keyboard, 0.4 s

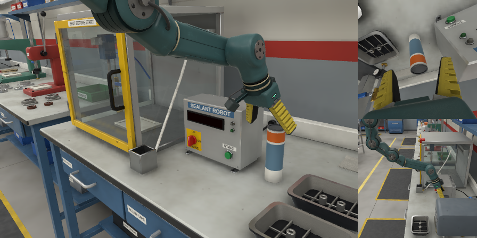R 236 269 715, 37 89 27, -60 0 80, 92. Base. Camera 443, -1 32 95, 100 5 0

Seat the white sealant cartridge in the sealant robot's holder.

> d13 f33 w9 x10
